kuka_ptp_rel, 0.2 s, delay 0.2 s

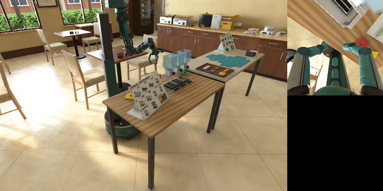R joints 50 8 118 43 -110 118, 348 -208 993, 3 -3 -100, -84 -54 -1, 48, tips 0 -32 153, 28 16 153, -28 16 153. Torso joints 798. Base. Camera -320 -1831 1613, 27 82 -51, 95 -32 -2

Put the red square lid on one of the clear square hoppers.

PTP_REL {A1 8.54, A2 -0.12, A3 -6.89, A4 -0.58, A5 1.02, A6 -8.44}
GRIP(48.3)
